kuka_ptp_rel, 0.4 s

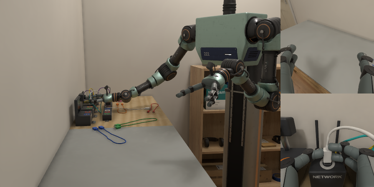R joints -8 43 66 -98 -24 -124, 523 -688 883, 85 -52 -7, -51 -85 8, 7, tips 0 -13 129, 12 9 130, -12 13 131. L joints -9 -1 136 0 -62 90, 531 236 1035, 91 0 -41, 0 -100 0, 126, tips 0 75 145, 12 -74 147, -12 -74 147. Torso joints 736. Base. Camera 1267 952 1228, -56 -81 -17, -82 57 -1

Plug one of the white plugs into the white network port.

R: PTP_REL {A1 0.92, A2 -0.70, A3 -1.52, A4 -2.82, A5 0.12, A6 2.12}
R: GRIP(0.0)
L: PTP_REL {A1 0.11, A2 -0.28, A3 -0.06, A4 -0.10, A5 -0.08, A6 -0.25}
